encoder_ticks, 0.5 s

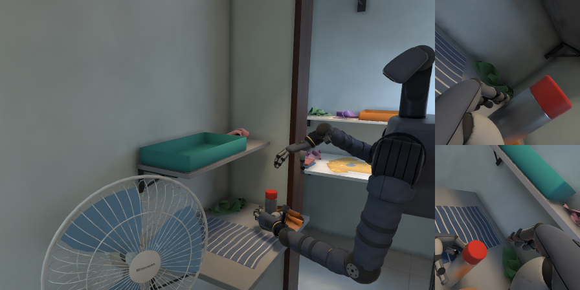R joints 31 57 -24 131 59 -68 19, 482 -193 1032, 20 13 -97, 81 54 24, 96, tips 15 -12 123, 21 106 124, 4 106 125, -13 107 122, -28 104 102. L joints 7 -3 -28 77 110 -15 -21, 535 -121 852, 18 -98 0, -98 -18 0, 92, tips 15 8 124, 21 -97 127, 4 -101 125, -12 -102 122, -28 -101 104. Torso joints 713. Base. Camera 50 1109 1419, 52 -83 -21, -85 -53 0
2399,2698,1779,3537,2716,1278,2259,96,15,-12,123,21,106,124,4,106,125,-13,107,122,-28,104,102,2124,2009,1730,2923,3301,1874,1812,92,15,8,124,21,-97,127,4,-101,125,-12,-102,122,-28,-101,104,713,0,0,2048

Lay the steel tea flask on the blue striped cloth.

2399,2698,1779,3537,2715,1278,2259,96,15,-12,123,21,106,124,4,106,125,-13,107,122,-28,104,102,2124,2009,1730,2923,3300,1874,1812,64,15,-6,124,21,-85,125,4,-83,125,-12,-83,122,-27,-88,109,713,0,0,2048
